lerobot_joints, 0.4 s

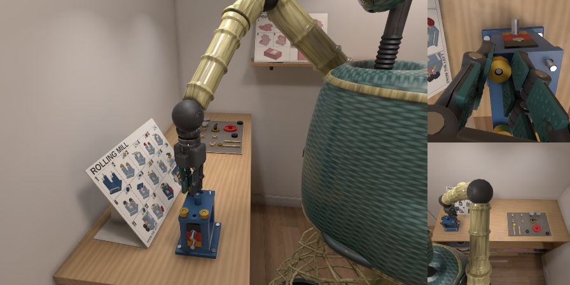R joints 138 -13 59 109 137 46 172, 457 289 167, 0 1 -100, -99 -11 0, 21. Torso joints 657. Base. Camera 43 771 624, 51 -74 -44, -83 -56 -1
{"j1.pos": 137.7, "j2.pos": -12.9, "j3.pos": 59.2, "j4.pos": 108.9, "j5.pos": 136.8, "j6.pos": 45.8, "j7.pos": 171.8, "grip.pos": 19, "t1.pos": 656.8, "forward.pos": 0.0, "left.pos": 0.0, "turn_left.pos": 0.0}

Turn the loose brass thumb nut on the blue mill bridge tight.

{"j1.pos": 137.7, "j2.pos": -12.9, "j3.pos": 59.4, "j4.pos": 108.8, "j5.pos": 136.8, "j6.pos": 45.9, "j7.pos": 171.6, "grip.pos": 29, "t1.pos": 656.9, "forward.pos": 0.0, "left.pos": 0.0, "turn_left.pos": 0.0}
